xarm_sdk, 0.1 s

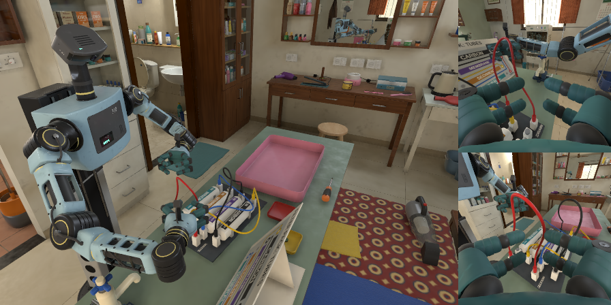R 503 -230 238, -16 98 -11, 99 16 0, 24, tips 19 -20 109, 19 20 109, -19 20 109, -19 -20 109. L 380 -70 238, 8 -99 -9, -100 -8 0, 24, tips 19 20 109, 19 -20 109, -19 -20 109, -19 20 109. Base. Camera 758 -809 764, -19 85 -49, 98 21 -1
right.set_servo_cartesian([502.7, -230.3, 238.1, -180.0, -83.7, 99.1])
right.set_gripper_position(180)
right.move_thumb(18.6, -19.7, 109.1)
right.move_index(18.6, 20.2, 108.9)
right.move_middle(-18.6, 19.9, 109.1)
right.move_ring(-18.6, -20.4, 108.9)
left.set_servo_cartesian([379.6, -70.4, 237.8, 177.6, -85.0, -82.9])
left.set_gripper_position(184)
left.move_thumb(18.6, 19.9, 109.1)
left.move_index(18.6, -20.5, 109.1)
left.move_middle(-18.6, -20.2, 109.0)
left.move_ring(-18.6, 20.1, 109.2)
base.move(0.0, 0.0, 0.0)

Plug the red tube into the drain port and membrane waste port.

finish()
